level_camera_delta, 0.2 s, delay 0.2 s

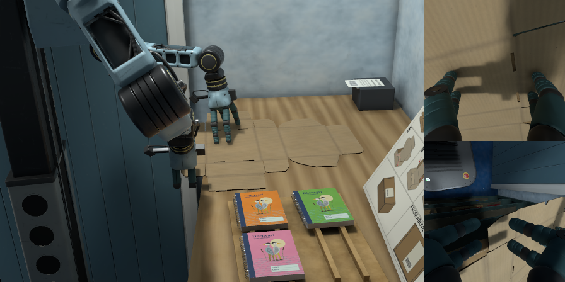R -97 601 1166, -1 84 54, -1 -54 84, 37, tips 19 -26 111, 19 27 111, -19 27 111, -19 -27 111. L 15 593 1415, 16 99 -4, 24 0 97, 112, tips 19 67 131, 19 -66 131, -19 -66 131, -19 66 131. Base. Camera 610, -2 40 91, 100 5 0

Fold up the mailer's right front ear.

R503513530498500499501t500500500i500500500m500500500r500500500 L498508501501503499490t499495503i500514505m500500500r500500500 B500500500
